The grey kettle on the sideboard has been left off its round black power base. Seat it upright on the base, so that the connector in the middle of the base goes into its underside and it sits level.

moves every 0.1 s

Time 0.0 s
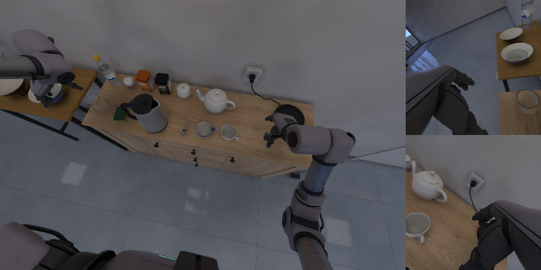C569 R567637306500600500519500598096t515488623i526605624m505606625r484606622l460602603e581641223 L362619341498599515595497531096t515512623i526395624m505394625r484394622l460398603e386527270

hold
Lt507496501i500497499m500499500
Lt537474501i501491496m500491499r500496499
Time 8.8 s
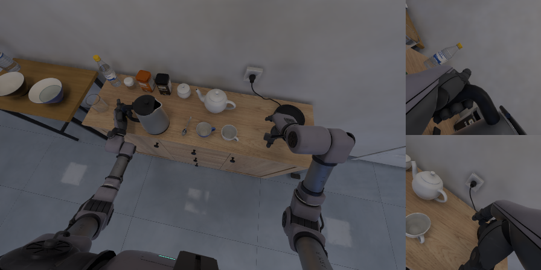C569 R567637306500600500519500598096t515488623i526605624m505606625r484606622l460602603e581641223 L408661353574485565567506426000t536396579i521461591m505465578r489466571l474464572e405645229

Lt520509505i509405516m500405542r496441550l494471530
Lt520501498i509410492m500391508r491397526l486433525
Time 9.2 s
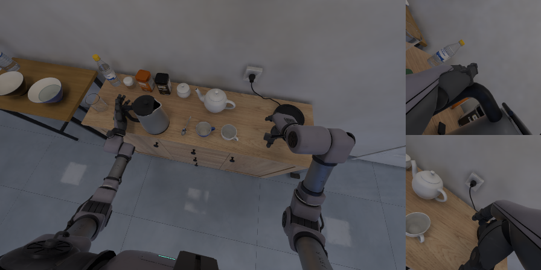C569 R567637306500600500519500598096t515488623i526605624m505606625r484606622l460602603e581641223 L408663352575490566566504425029t557401578i530360601m505355610r482372612l461401602e404645228

Lt502499498i500502503m500499499r499486489
Lt503501500i498521513m500512508r500498498l499494494
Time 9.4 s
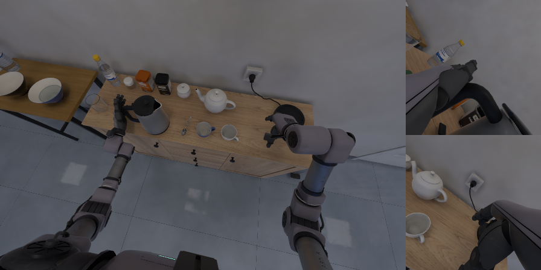C569 R567637306500600500519500598096t515488623i526605624m505606625r484606622l460602603e581641223 L408663352575491566566504425028t560400576i530360601m505355610r480361603l457384591e404645228

Lt504503502i496542512m500533510r502519510l501506503
Lt505504503i495549500m500551504r504545511l506527509
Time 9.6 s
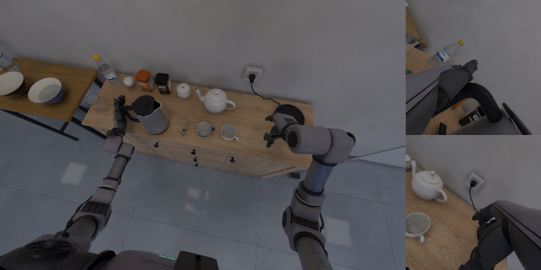C569 R567637306500600500519500598096t515488623i526605624m505606625r484606622l460602603e581641223 L408663352575492566566504425010t561401577i527384614m505370618r481366607l457384591e404645228

Lt504504503i497535491m500543496r504549501l508539504
Lt502502502i499516492m500525491r503534495l507535495
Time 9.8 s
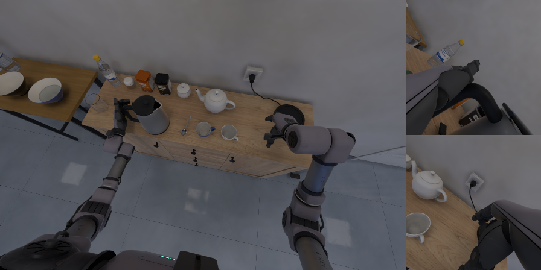C569 R567637306500600500519500598096t515488623i526605624m505606625r484606622l460602603e581641223 L408663352575492566566504425000t564404579i525414608m505406616r485404613l463410599e404645228

Lt500500501i500506497r501516496l504521493
Lr501508497
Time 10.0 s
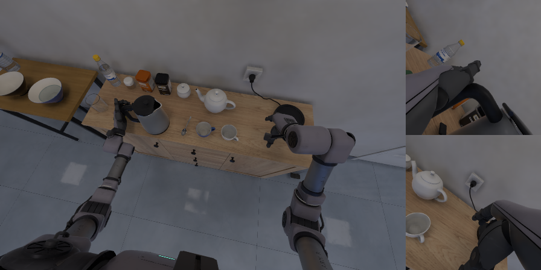C569 R567637306500600500519500598096t515488623i526605624m505606625r484606622l460602603e581641223 L408663352575492566566504425000t565405580i524419605m505415612r486417608l466428592e404645228

Li500501500
L502499498m500501500
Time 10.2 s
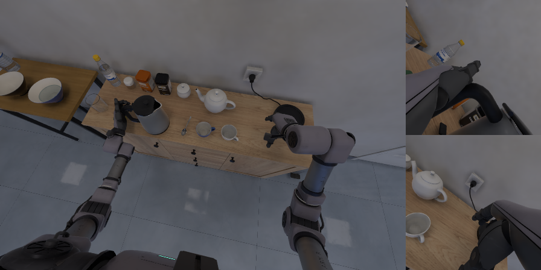C569 R567637306500600500519500598096t515488623i526605624m505606625r484606622l460602603e581641223 L408663352575492566566504425000t565404580i524420605m505415611r486421607l467431592e404645228

L505498494
L507498492
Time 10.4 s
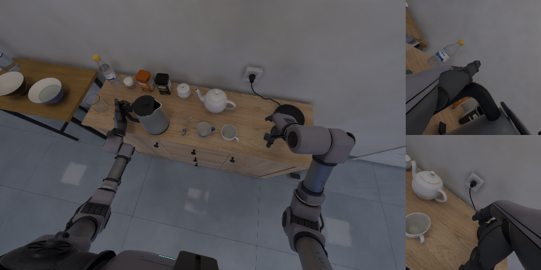C569 R567637306500600500519500598096t515488623i526605624m505606625r484606622l460602603e581641223 L409663351575492566566504425000t564404580i524420605m505416611r486422606l467431592e404645226

L507497492
L505498494
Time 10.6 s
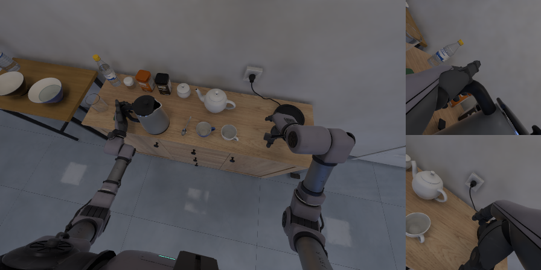C569 R567637306500600500519500598096t515488623i526605624m505606625r484606622l460602603e581641223 L410662349575492566566504425000t564404580i524420605m505416611r486422606l467431592e403645224

hold
hold
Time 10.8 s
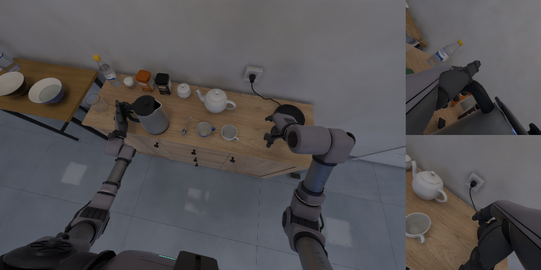C569 R567637306500600500519500598096t515488623i526605624m505606625r484606622l460602603e581641223 L411662349575492566566504425000t564404580i524420605m505416611r486422606l467431592e403645223

L502500500
Li500496502m500499501
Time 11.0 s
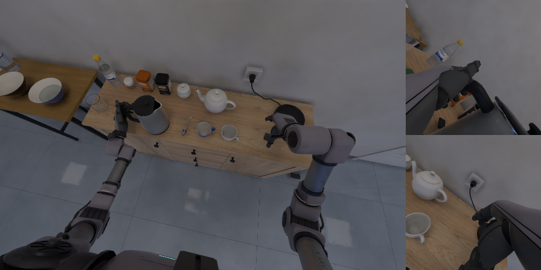C569 R567637306500600500519500598096t515488623i526605624m505606625r484606622l460602603e581641223 L411662349575492565566504425000t564404580i524420605m505416611r486422606l467431592e403645223

Lt498498498i502480508m500488506r500496503
Lt495495497i504459506m500464508r498477508l498491505
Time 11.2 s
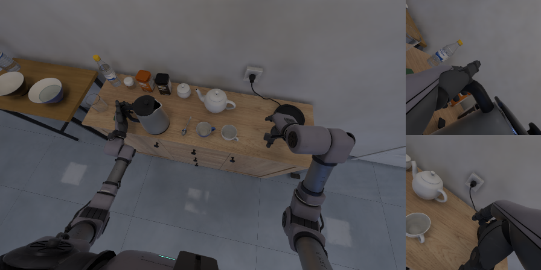C569 R567637306500600500519500598096t515488623i526605624m505606625r484606622l460602603e581641223 L411662349575492565566504425000t564404579i525412609m505412614r486421607l467431592e403645223

Lt493494496i505453496m500444496r496453503l495475509
Li504462485m500454490r495449494l492460501
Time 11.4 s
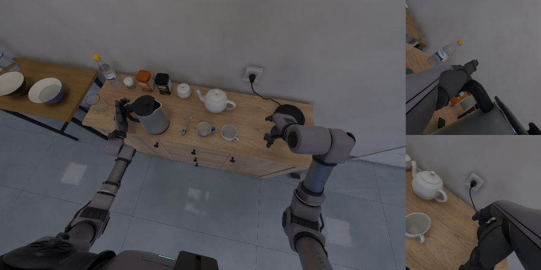C569 R567637306500600500519500598096t515488623i526605624m505606625r484606622l460602603e581641223 L411662349575492565566504425007t560400577i528378612m505377619r484395615l464418598e403645223

Lt495496498m500471484r496464486l492463491
Li501493493m500492494r498484489l496482491
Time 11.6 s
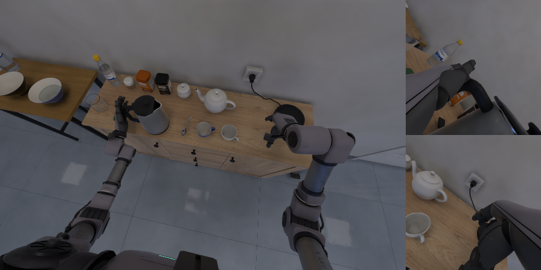C569 R567637306500600500519500598096t515488623i526605624m505606625r484606622l460602603e581641223 L411662349575492566566504425026t557397575i530360601m505353608r481363606l458389595e403645223

Lt499500500i499507506r499492493
Lt503507507i495545520m500530518r501508507l500501500
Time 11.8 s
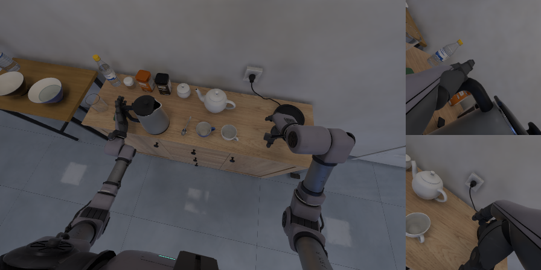C569 R567637306500600500519500598096t515488623i526605624m505606625r484606622l460602603e581641223 L411662349575492566566504425025t555396575i530361601m505351606r480357600l457385591e403645223

Lt501518516i492587501m500584511r506559521l505521512
Lt491528522i493583461m500602468r509599493l514564504
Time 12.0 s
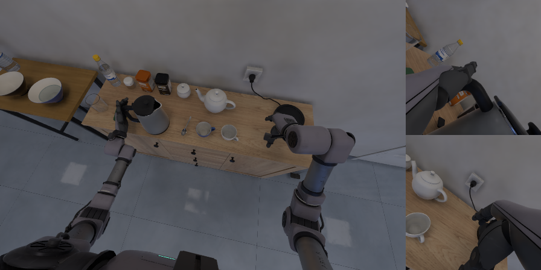C569 R567637306500600500519500598096t515488623i526605624m505606625r484606622l460602603e581641223 L411662349575492566566504425000t558404582i524412618m505391625r482379615l458390595e403645223

Lt478530520i497548449m500569440r507585449l515574473
Lt481522513i500512468r502540440l510551455
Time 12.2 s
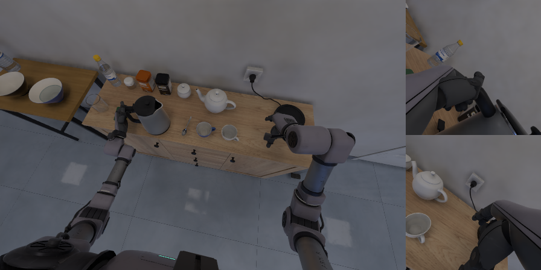C569 R567637306500600500519500598096t515488623i526605624m505606625r484606622l460602603e581641223 L410661349575492565566504425000t554422594i521457588m505459584r489457593l471449593e403645223

Lt480512507i500502478l502514460
Lt476506506i501495477m500498491r500499489l500501477
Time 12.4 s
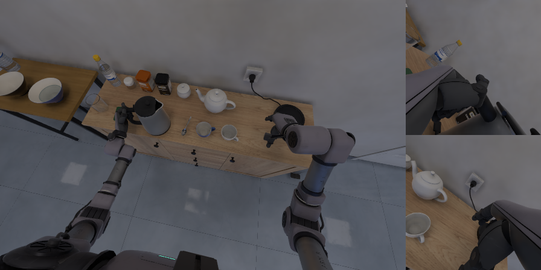C569 R567637306500600500519500598096t515488623i526605624m505606625r484606622l460602603e581641223 L411661349575489565566505425000t554429592i521462582m505464570r489465564l473463566e404645224

Lt476506508i501493478m500496493r500497494l499498483
Lt476507511i501491480m500494494r500496495l499497485
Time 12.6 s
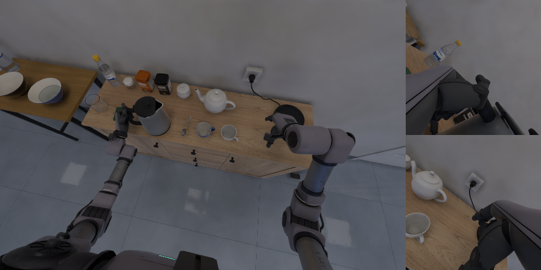C569 R567637306500600500519500598096t515488623i526605624m505606625r484606622l460602603e581641223 L412661349575487565566506425000t554431591i521464577m505465566r489466560l473465561e405646224

Lt474508513i502490481
L497504498494500503500t475505511m500493496r499495497l499496487
